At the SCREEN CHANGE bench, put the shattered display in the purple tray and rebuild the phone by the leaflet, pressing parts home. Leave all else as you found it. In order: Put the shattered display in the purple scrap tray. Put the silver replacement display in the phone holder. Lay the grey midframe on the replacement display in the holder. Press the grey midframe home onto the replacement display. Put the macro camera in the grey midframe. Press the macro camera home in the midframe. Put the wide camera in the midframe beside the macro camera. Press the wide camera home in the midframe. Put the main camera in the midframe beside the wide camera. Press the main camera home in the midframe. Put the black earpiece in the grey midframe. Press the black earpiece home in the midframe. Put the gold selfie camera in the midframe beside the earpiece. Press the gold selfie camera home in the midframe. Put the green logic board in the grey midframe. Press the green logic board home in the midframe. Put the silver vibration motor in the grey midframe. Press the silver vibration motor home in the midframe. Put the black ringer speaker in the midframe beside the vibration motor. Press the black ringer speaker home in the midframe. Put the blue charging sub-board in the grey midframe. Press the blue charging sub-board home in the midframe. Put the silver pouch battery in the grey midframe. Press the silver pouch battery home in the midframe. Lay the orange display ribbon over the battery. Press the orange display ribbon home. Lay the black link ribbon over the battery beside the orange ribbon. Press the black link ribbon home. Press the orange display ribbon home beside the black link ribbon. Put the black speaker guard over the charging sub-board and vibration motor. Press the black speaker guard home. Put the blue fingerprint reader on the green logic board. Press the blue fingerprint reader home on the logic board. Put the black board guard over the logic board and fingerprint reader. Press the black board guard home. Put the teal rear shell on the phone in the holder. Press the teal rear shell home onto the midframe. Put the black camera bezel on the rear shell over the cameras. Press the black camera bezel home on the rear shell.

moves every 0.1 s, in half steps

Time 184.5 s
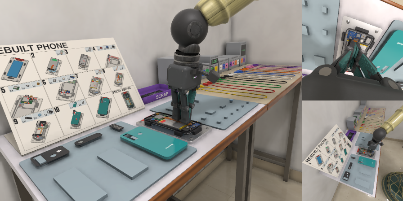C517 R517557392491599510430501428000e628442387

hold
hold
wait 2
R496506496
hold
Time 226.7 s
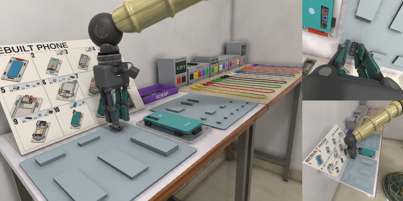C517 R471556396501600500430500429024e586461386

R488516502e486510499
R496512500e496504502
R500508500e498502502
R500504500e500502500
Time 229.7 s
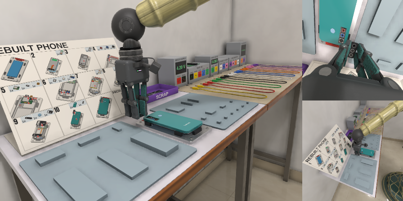C517 R487553399499600501430500429019e599456389

R564502511
R546506508e539496514
R530506505
R516510503
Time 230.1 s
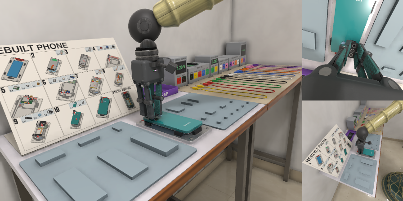C517 R496555401500600501430500429019e608454392

R506508500
R500506500
R500504500
hold
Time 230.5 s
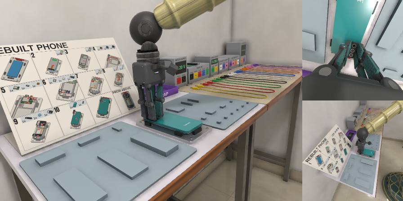C517 R497556401500600501430500429019e608454392

hold
hold
R500502500
R500504500
R498504500
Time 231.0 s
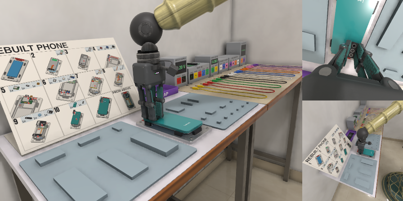C517 R497557401500600501430500429019e608454392

R498504498
R500502498
R500500500500500500510
R500498500500500500504
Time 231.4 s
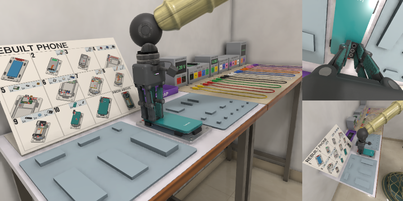C517 R496557401500600501430500429024e608454392

hold
hold
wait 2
R500496500
R500490500500500500476
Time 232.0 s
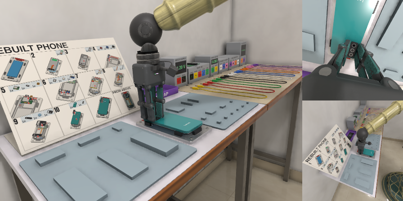C517 R496557401500600501430500429024e608454392

hold
hold
hold
hold
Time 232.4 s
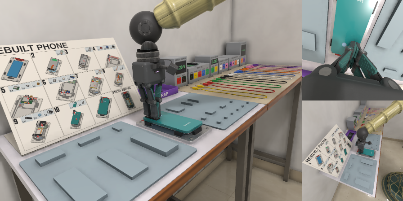C517 R496556401500600501430500429000e608454392

R500504500
R500510500
R500514500
R500514498
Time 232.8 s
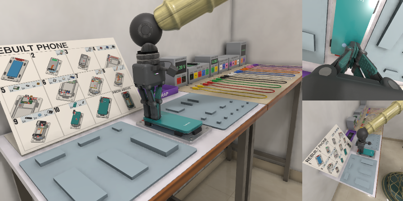C517 R496557401500600501430500429000e608454392

R500520498
R500524500
R500522500
hold
hold
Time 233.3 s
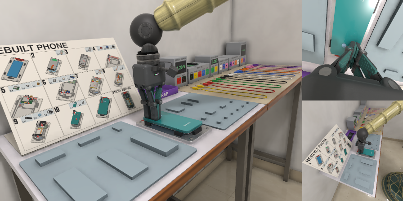C517 R496557401500600501430500429000e608454392

R500510500
R500496498e504502504
R504468496
R512438489
